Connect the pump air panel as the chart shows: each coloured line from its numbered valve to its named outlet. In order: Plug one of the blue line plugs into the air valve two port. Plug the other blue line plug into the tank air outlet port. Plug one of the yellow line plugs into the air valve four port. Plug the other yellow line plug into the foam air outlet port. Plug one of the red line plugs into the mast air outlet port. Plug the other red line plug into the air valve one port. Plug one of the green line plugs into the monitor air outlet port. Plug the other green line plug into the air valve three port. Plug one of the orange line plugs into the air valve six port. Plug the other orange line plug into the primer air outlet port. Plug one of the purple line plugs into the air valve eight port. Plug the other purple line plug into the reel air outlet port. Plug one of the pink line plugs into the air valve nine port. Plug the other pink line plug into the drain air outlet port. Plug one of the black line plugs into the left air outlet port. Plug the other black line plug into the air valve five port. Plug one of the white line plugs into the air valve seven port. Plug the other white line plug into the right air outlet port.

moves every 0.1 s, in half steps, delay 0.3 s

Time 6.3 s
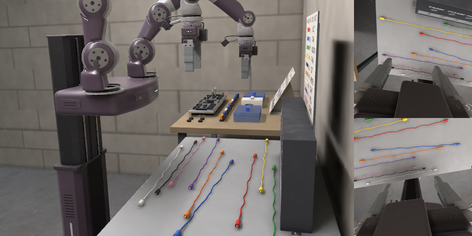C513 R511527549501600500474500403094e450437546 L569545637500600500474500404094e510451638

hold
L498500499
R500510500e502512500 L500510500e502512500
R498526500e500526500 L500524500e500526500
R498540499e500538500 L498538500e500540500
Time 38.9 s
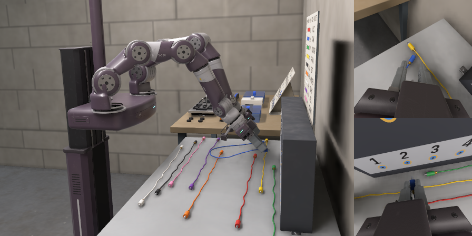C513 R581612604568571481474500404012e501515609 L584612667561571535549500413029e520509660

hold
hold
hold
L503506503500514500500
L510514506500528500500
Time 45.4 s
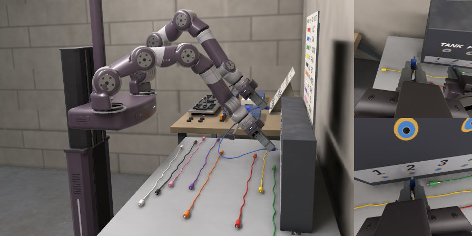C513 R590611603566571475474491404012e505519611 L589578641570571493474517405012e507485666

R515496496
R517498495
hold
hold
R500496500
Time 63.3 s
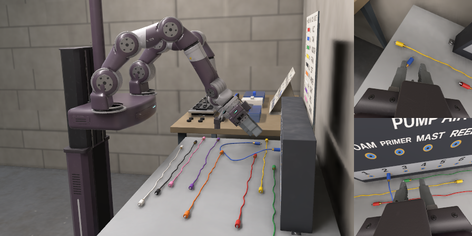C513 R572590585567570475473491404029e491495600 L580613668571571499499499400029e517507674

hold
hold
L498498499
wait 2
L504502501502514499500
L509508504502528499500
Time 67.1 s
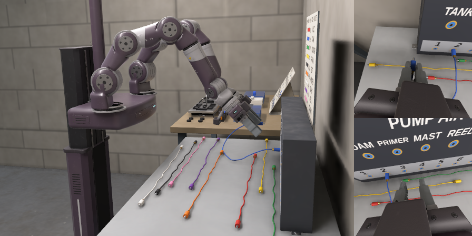C513 R572590584567570475473491404029e491495599 L583593638570570484466512407012e509494665

L510488468502496499500
L501494496
hold
hold
hold
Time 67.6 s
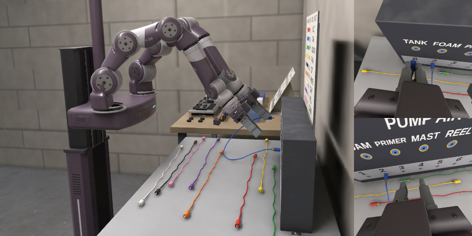C513 R572591583567570475473491404029e491495599 L587584619571570494474518405012e507493652

hold
L501500502
hold
hold
hold
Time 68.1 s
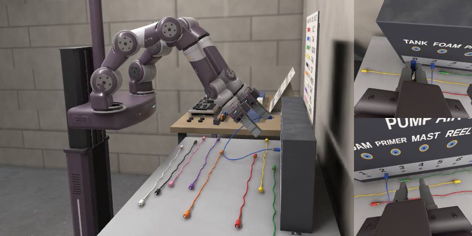C513 R571590583567570475473491404029e491495599 L587584620572569493474518405012e507493652

L508500498
L519502493
L523502492
L521500492
L519496493
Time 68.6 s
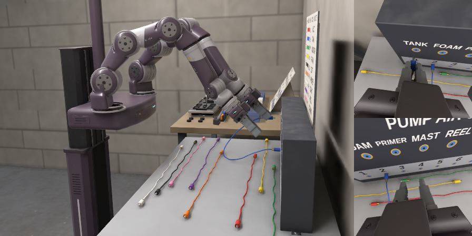C513 R571590583567570475473491404029e491495599 L589585619572569493474518405012e508494652

L517496495
L515496496
L516496498
L518496497
L518496497
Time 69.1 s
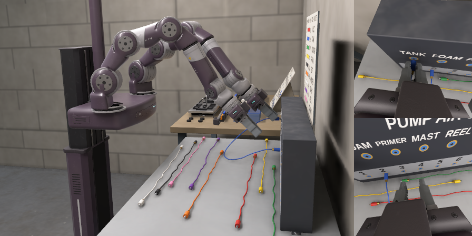C513 R571590583567570475473491404029e491495599 L594585617571570493474518405012e511497651

L514496498
L510496499
L501496502
L493496504
hold
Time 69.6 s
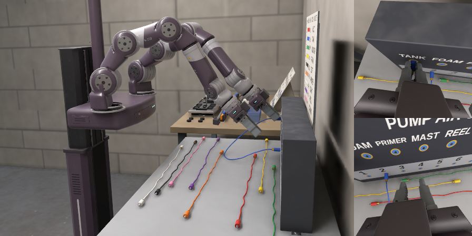C513 R571590583567570475473491404029e491495599 L595585617571571493474518405012e512499651

hold
L493496504
hold
L497498503500500500500
hold
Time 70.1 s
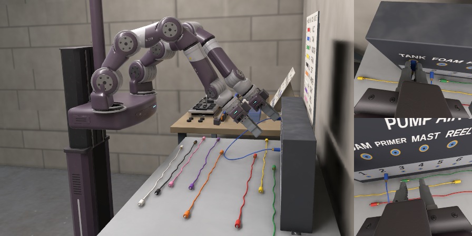C513 R572591583567570475473491404029e491495599 L595585617572570493474518405012e511498651

hold
hold
L499498502
hold
hold
hold
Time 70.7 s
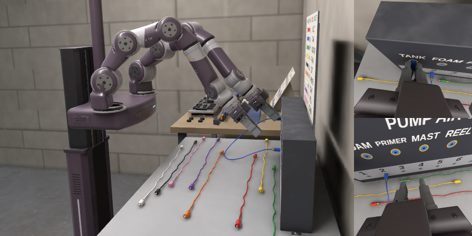C513 R571590583567570475473491404029e491495599 L595585617572570493473518405012e511498651

L499498502500500500517
hold
hold
hold
hold
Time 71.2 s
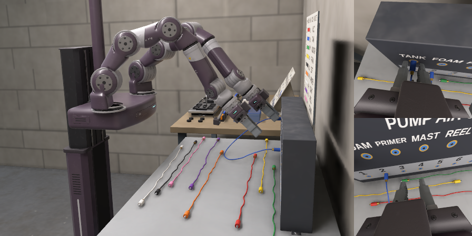C513 R571590583567570475473491404029e491495599 L595585617571570493473518405029e512498651

R488490476 L486492504
R474478441 L471482508
R466470418 L463474508
R464468412 L461476510
R465468412 L464478512
R467468414 L466480511
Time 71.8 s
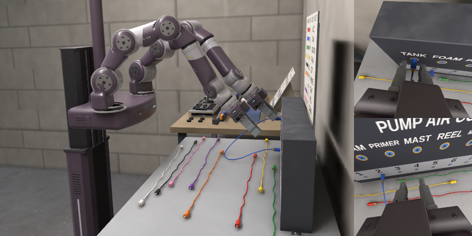C513 R569589577567570475473491404029e488493595 L593584618571570493473517405029e510495652

R466468412 L466480511
R465470412 L466480511
R463468413500500500500 L466480511
R465468412 L466480511
R474476434 L473486509
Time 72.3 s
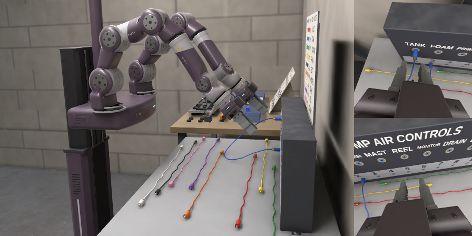C513 R560580553567570475474491404029e477488583 L584578620572569493473518405029e503487654

R489490472
hold
hold
hold
R499496502500500500500
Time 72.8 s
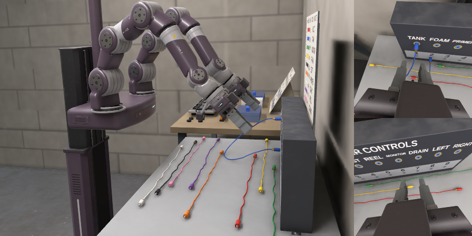C513 R553574535567570476474492404029e474483573 L577574622572570493473518405029e498482656

hold
L496496501
hold
hold
hold
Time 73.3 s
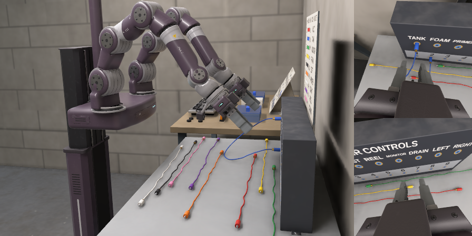C513 R553574535567570475474491404029e474483573 L577574622571570493473518405029e499482656

B503496500
B510485500
B519473500
B526462500
B529457499
